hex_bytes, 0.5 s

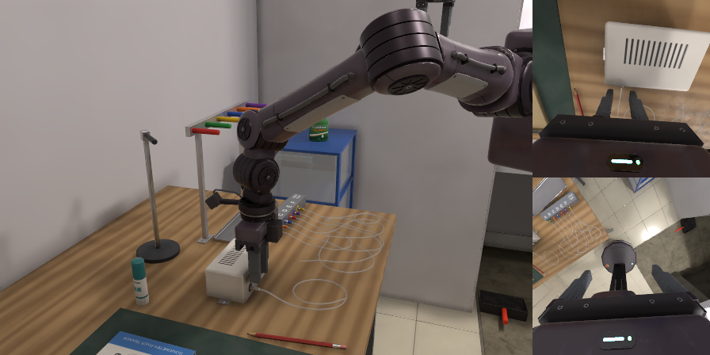R 423 56 1204, 0 100 0, 74 0 67, 110. L -22 478 769, 1 100 0, 35 0 94, 28. Base. Camera 1402, -1 34 94, 100 2 0

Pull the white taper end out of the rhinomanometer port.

7FE8067FF80080080000080A7FE850800800800BDE800800800
